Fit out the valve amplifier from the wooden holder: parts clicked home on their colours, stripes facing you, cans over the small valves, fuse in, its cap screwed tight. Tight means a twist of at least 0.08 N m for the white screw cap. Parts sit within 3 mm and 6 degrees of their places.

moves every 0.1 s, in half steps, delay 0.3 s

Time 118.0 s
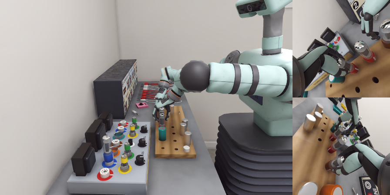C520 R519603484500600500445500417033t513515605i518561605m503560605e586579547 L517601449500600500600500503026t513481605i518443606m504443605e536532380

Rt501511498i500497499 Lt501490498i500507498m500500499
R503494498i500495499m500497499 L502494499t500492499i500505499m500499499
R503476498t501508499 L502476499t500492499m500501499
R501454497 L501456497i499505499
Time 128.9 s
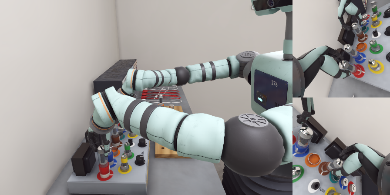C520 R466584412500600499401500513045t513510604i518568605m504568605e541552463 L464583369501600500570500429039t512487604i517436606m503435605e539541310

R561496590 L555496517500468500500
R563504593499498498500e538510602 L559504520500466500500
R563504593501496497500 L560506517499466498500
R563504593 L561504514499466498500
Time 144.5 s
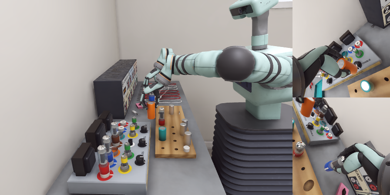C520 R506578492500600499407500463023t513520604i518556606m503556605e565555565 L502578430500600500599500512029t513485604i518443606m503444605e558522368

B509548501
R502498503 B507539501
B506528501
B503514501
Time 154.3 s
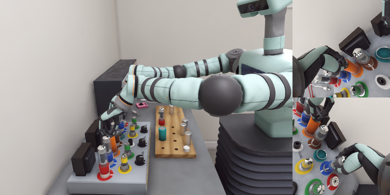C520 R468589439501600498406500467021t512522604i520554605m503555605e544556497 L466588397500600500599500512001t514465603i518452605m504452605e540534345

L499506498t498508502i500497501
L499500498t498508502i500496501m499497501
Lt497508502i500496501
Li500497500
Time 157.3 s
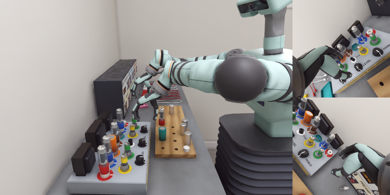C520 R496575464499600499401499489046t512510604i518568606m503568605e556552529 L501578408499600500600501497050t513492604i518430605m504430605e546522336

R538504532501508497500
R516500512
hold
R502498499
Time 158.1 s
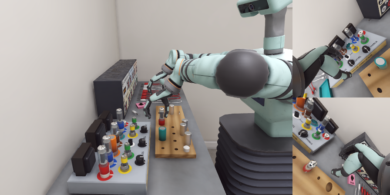C520 R513578479500600500400500504046t512510604i518569606m503568605e569548545 L510577411500600500600500494050t513492604i518430605m504430605e546520337

L511494487 B477529499
B480525500
B489514500
hold
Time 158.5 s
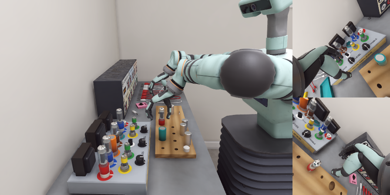C520 R517578476500600499400500504046t512510604i518568606m503568605e573548539 L513578407500600500600500494050t513492604i518430605m504430605e551520331

hold
hold
hold
hold
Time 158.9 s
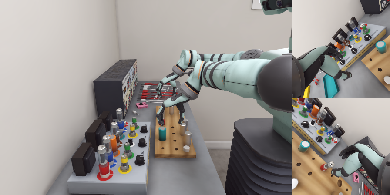C520 R524577465499600501400499504046t513510604i518569606m503568605e579548532 L520577397499600501600501493050t513492604i518430605m504430605e555521324

hold
hold
hold
hold
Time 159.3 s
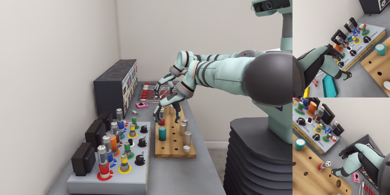C520 R522578467500600500400500504046t513510604i518568606m503568605e579548532 L519577399500600500600500493050t513492604i518430605m504430605e555520324

R498504501500490500500 L500508521500506500500
R497510499500480500500 L501520538500512500500
R491518500500474500500 L499530556500516500500
R488522502501470502500 L498536570501520502500
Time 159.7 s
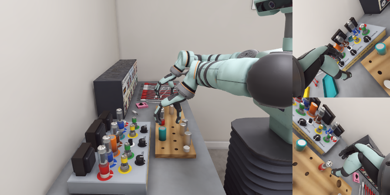C520 R522578467500600500400500504046t513510604i518569606m503568605e579548532 L519578399500600500600500493050t513492604i518430605m504430605e555521324

R488524502499466503500 L497542577501522502500
R489522501498468501500 L495542578500524500500
R491516500500474500500 L495540574500524500500
R495510498500480500500 L498536570501520502500
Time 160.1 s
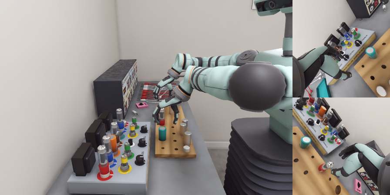C520 R520582467500600500401500485046t513510604i518569606m503568605e581553533 L518584411500600500598500482050t513492604i518430605m504430605e550526333

R497504499 L499530556501516502500
L501520538501512502500
L501508518503506501500
hold
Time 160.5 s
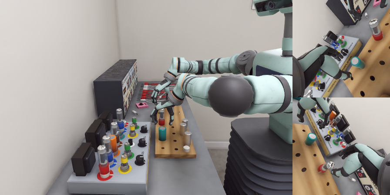C520 R518587468500600500406500465046t513510604i518569606m503568605e584557534 L516594428500600499594499465050t513492604i518430605m504430605e546535346

hold
hold
hold
hold
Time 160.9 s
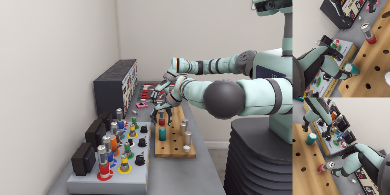C520 R517587468500600500407500464046t513510604i518569606m503568605e584558534 L516597433500600500592500460050t513492604i518430605m504430605e545539350

R503498496 L503498496
hold
R503496496
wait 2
R505516497 L502510499
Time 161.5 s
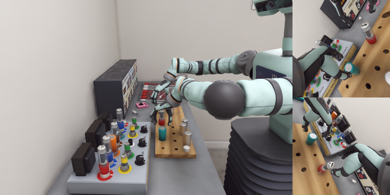C520 R518587468500600500407500464046t513510604i518569606m503568605e584558534 L516597433500600500592500460050t513492604i518430605m504430605e545539350

R504534495 L501526497500502500500
R504542495502498499500 L503532496
R503542496 L503532496
R503540496 L503530496
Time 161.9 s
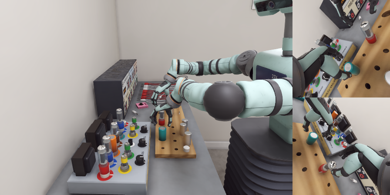C520 R518589467500600500407500464046t513510604i518569606m503568605e584559534 L516598433500600500592500460050t513492604i518430605m504430605e545539350

R503534498 L503524498
R502518499 L502510499
hold
hold
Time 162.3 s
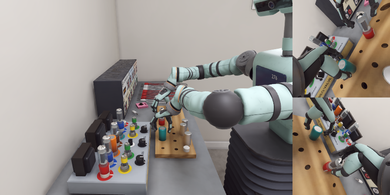C520 R518599467501600500407501463046t513510604i518569606m503568605e585564533 L516606432500600500591500460050t513492604i518430605m504430605e546545350

Rt500504500i500497500m500497500 L503498496t500497500i500503500m500503500
Rt500506500i500495500m500495500 Lt500494500i500505500m500505500
Li500505500m500505500
Rt500505500i500494500m500495500 L502496499t500495500i500505500m500505500
Ri500494500m500495500 Lt500496500i500505500m500505500
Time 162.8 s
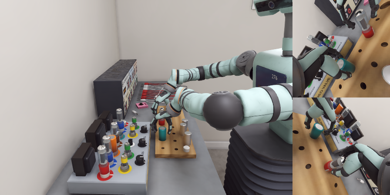C520 R518601467500600500407501463045t513510604i518568606m503568605e586566533 L516608432500600500591500460049t513491604i518430605m504430605e546546350

Rt500503500i500494500m500495500 Lt500496500i500505500m500505500
Rt500503500i500494500m500495500 Lt500496500i500505500m500505500
Rt500503500i500494500m500495500 Lt500496500i500505500m500505500
Rt500504500i500494500m500495500 Lt500501500i500501500m500503500
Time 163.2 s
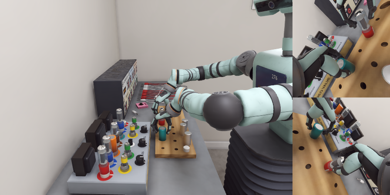C520 R518601467500600500407501463032t513517604i518561606m503561605e586566533 L516608433500600500591500460036t513485604i518437605m504437605e546546350

Rt500499500i499499499m500495500 Lt500496499i500502499m500501499
Rm500495500 Lt501491499i500504499m500501499
Rt500503500i499496499m501500500 Lt501490498i500505499
Rt501509499i500493499m501500499 Lm500503499
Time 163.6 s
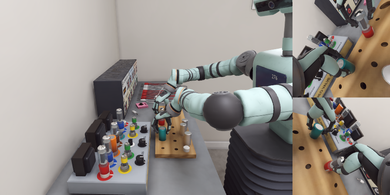C520 R518601467500600500407501463025t513518604i518556606m503556605e586566533 L516608433500600500591500460031t513484605i518440606m504441606e546546350

Li500506499
R503494498m500499499 L502494499t500492499m500504499
R503476498 L502476499
R502454495501502502500 L502456495
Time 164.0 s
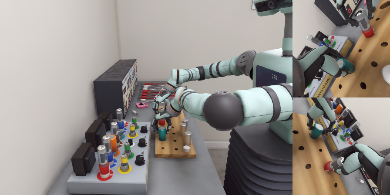C520 R518601467500600500407501463024t513517605i517554606m504554606e586566533 L516608433500600500591500460030t513482604i518440605m504440605e546546350

R495438482501508502500 L499438482
R488430466500516500500 L493428467e503450469
R479440445500526500500t501508498i499493498m500498499 L483436441
R470454430500532500500t501509498 L476448420500498500500
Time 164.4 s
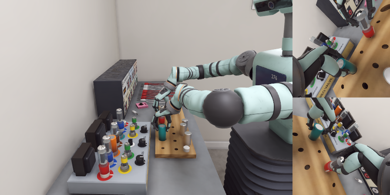C520 R518598467500600500407500464024t513518605i518554606m504554605e585563533 L516605433500600500591500460030t513483604i518441605m504441605e546543350

R467460424500534500500t501510498 L475454409
R469462428500534500500i500492498m500498500 L475454409
R477466442500528500500 L477454412
R486474458499520503500 L478456419
